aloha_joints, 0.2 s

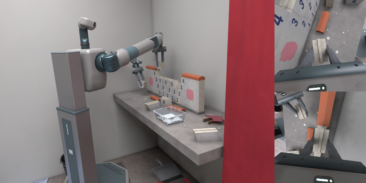R joints 105 10 -100 41 -75 96 -33, 796 -134 323, 0 0 -100, 90 -43 0, 49. L joints 94 22 -107 74 -65 58 134, 717 30 139, -1 -41 -91, -100 0 0, 49. Torso joints 722. Base. Camera -887 -1305 592, 73 64 -25, 65 -76 -6
[1.637, 0.379, -1.862, 1.293, -1.129, 1.020, 2.334, 0.38, 1.829, 0.167, -1.743, 0.715, -1.311, 1.674, -0.582, 0.39, 0.722, 0.000, 0.000, 0.000]

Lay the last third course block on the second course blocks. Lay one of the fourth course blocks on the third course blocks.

[1.637, 0.379, -1.862, 1.293, -1.129, 1.020, 2.334, 0.31, 1.807, 0.171, -1.747, 0.724, -1.319, 1.651, -0.579, 0.31, 0.722, 0.000, 0.000, 0.000]
